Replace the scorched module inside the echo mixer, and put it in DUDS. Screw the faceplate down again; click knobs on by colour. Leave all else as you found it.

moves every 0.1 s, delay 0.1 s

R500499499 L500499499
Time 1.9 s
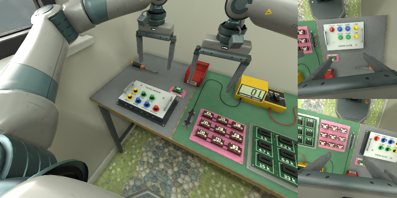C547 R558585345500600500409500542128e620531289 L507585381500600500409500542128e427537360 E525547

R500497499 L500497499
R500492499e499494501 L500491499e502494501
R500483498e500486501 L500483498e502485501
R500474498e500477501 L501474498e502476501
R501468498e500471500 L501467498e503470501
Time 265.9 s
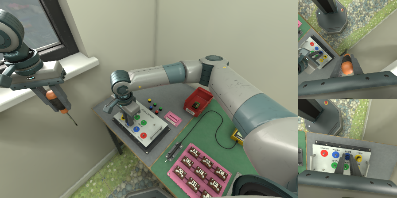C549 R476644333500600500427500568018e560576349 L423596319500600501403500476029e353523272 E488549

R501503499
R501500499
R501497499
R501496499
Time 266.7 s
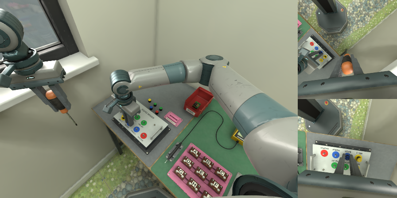C549 R477644332500600500427500568033e560575348 L424595318500600501403500476029e353523271 E488549

R501500499
R501500500
R501494500
R502486501
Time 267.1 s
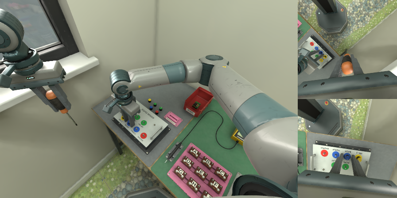C549 R477644333500600500427500568034e560575348 L424595318500600501403500476029e353523271 E488549

R508480506
R515480514
R526485527
R535491538
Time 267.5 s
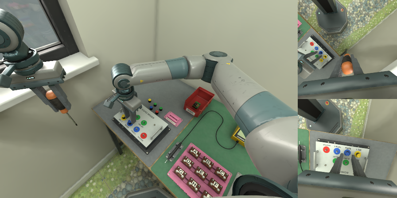C549 R480638337500600500427500568034e564571349 L424595318500600501403500476029e353523271 E488549

R542496546
R545499549
R545501549
R543505546501501500500
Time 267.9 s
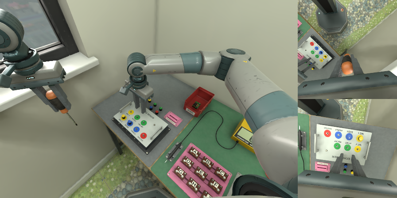C549 R493637352500600499427501568034e578569348 L424595318500600501403500476029e353523271 E488549

R536516538
R527527528
R517531517
R508526508
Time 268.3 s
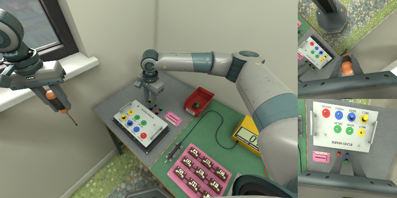C549 R503644363500600500427500569034e586571346 L423595318500600501403500476029e353523271 E488549

R503517502
hold
hold
hold
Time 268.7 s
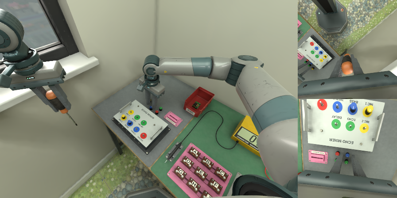C549 R504649364500600500427500569034e586574345 L424595318500600501403500476029e353523271 E488549

hold
R500506499
R500512499
R501518499500499500500
R501519500e497506499
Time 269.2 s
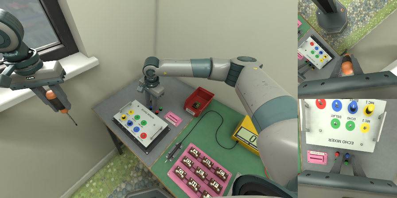C549 R504652364500600500427500569034e586576345 L423595318500600501403500476029e353523271 E488549

R501514499e498505499
hold
hold
hold
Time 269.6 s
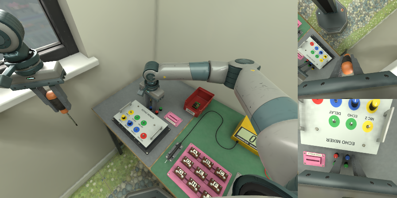C549 R504656364500600500427500568034e586577344 L424596318500600501403500476029e353523271 E488549

R500499499500500501466
hold
hold
hold
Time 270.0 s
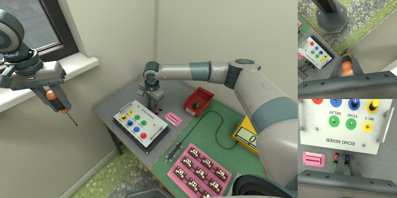C549 R504656364500600500427500568018e586577344 L424596318500600501403500476029e353523271 E488549

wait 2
R501498500
R501492500
R501484500
R500469499
R500457497
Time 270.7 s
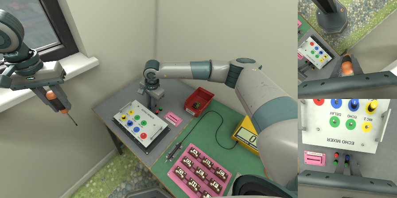C549 R504652364499600500427499568018e587575345 L423596318500600501403500476029e353523271 E488549

R497453490
R493458481
R486471467
R480482455
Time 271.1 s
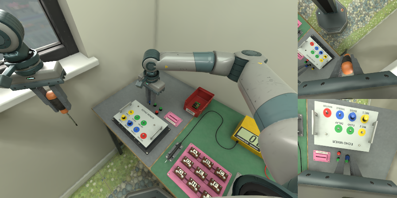C549 R502638359499600500427499568018e586568346 L423596318500600501403500476029e353523271 E488549

R476492446
R474496441
R473499440
R473500440
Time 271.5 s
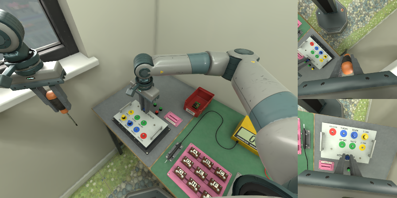C549 R493636341500600501427499568018e578570348 L424596318500600500403500476029e353523271 E488549

R476502447
R481505456
R488509470
R494513483
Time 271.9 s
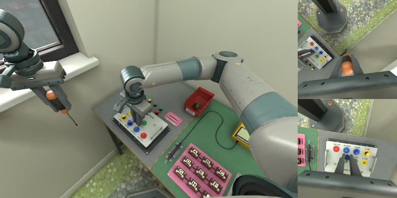C549 R486638326500600500427500568018e569573349 L424596318500600501403500476029e353523271 E488549

R498511492
hold
hold
hold
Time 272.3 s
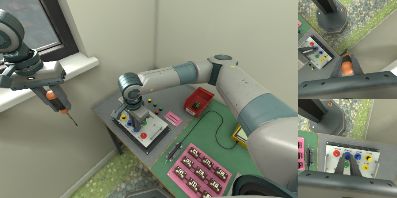C549 R486641325500600500427500568018e567575348 L424596318500600501403500476029e353523271 E488549

hold
R501500499
R500502499
R500503499
R500505499
R501505499
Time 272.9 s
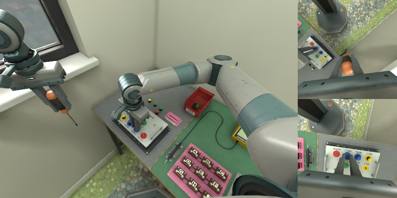C549 R485642325500600500427500568018e567576348 L424596318500600501403500476029e353523271 E488549

R501505499
R501504499500500500500
hold
R501501499
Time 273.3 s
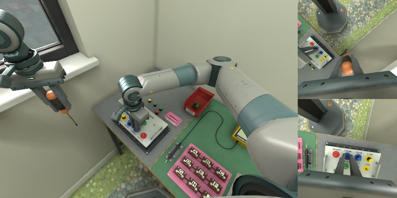C549 R485643325500600500427500568018e567577348 L424596318500600501403500476029e353523271 E488549

hold
hold
hold
R501503499
R501506499
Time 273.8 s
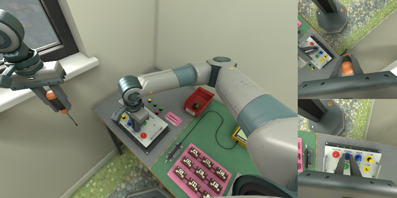C549 R485644325500600500427500568018e567577348 L424596318500600501403500476029e353523271 E488549

R501509499
R501511499
R501512499
R501511499
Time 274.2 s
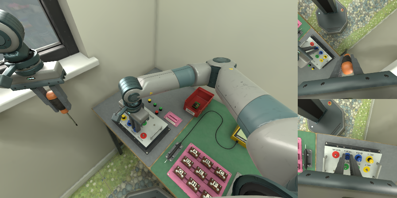C549 R485645325500600501427499568018e567578348 L423596319500600501403500476029e353523272 E488549

R501507499
R501503499
R501500499
R501497499
R501496499
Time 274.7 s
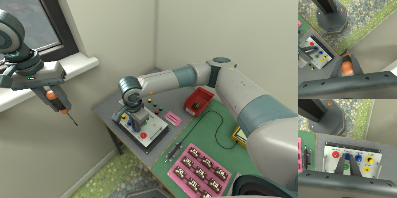C549 R485645325500600500427500568018e567577348 L423596319500600500403500476029e353523272 E488549

hold
hold
hold
R500497499500500500516
R500498499
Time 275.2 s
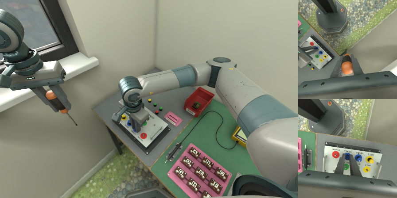C549 R486645324500600500427500568018e567577347 L424596318500600501403500476029e353523271 E488549

R501499499
R501500499
R502494499e500495501
R502487501e502488503
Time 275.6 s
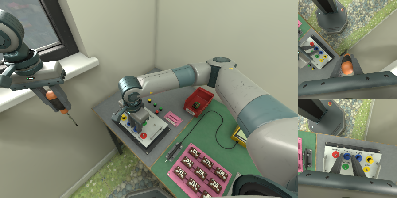C549 R485644325500600500427500568034e567577348 L424596318500600501403500476029e353523271 E488549

R507481506e508484503
R514480514
R525485527
R534491538
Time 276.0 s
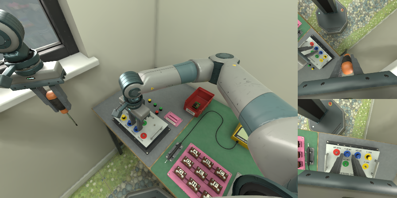C549 R488639327500600500427500568034e572572348 L424596318500600501403500476029e353523271 E488549

R541496547
R544498550
R544501550
R542506547
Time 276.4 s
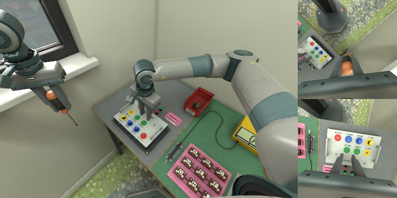C549 R500638342500600500427500568034e587569346 L423596318500600501403500476029e353523271 E488549

R535517538
R526527528501501499500
R516530516
R508526508
